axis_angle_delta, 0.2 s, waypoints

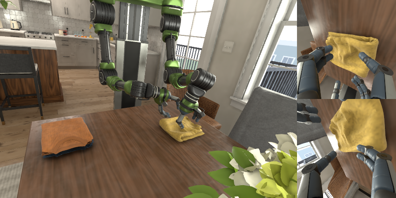R 497 152 98, 1 67 -74, -9 -74 -67, 50, tips 0 -33 145, 12 33 147, -12 33 147. L 606 191 93, -22 35 -91, 17 -90 -39, 64, tips 0 40 146, 12 -42 147, -12 -41 147. Base. Camera 1158 -210 465, -87 28 -39, 26 96 12

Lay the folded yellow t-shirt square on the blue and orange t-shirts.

right position: 0.4 -2.1 -0.2; rotation: 0.07 -0.52 0.85 1.9; gripper: 4.8; thumb: 0.0 0.1 0.1; index: 0.0 -0.1 0.0; middle: 0.0 -0.1 0.0
left position: 0.6 -1.7 0.0; rotation: 0.92 0.29 -0.24 4.2; gripper: 6.0; thumb: 0.0 -0.5 0.0; index: 0.0 0.2 0.0; middle: 0.0 0.3 0.0
